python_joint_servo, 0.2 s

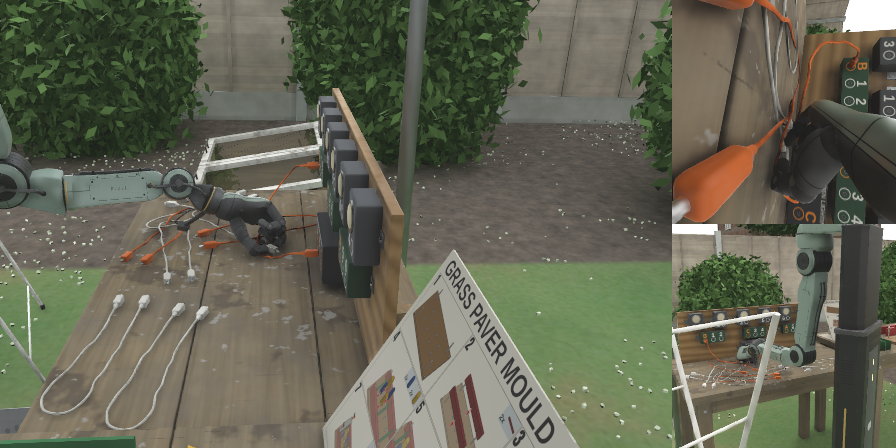R joints 20 3 87 -22 -30 -37, 622 -275 5, 20 -76 -62, 98 21 6, 12, tips 21 35 128, 23 78 130, 8 53 89, -13 49 79. Torso joints 659. Base. Camera -85 -1376 613, 58 72 -38, 79 -62 3
arm.servo_j([0.353, 0.056, 1.525, -0.384, -0.531, -0.647])
arm.gripper.move(0.012)
arm.move_thumb(0.021, 0.035, 0.128)
arm.move_index(0.023, 0.078, 0.130)
arm.move_middle(0.008, 0.053, 0.089)
arm.move_ring(-0.013, 0.049, 0.079)
torso.move(0.659)
base.move(0.000, 0.000, 0.000)

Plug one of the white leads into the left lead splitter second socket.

arm.servo_j([0.352, 0.056, 1.522, -0.388, -0.529, -0.643])
arm.gripper.move(0.005)
arm.move_thumb(0.022, 0.040, 0.128)
arm.move_index(0.023, 0.074, 0.130)
arm.move_middle(0.008, 0.053, 0.090)
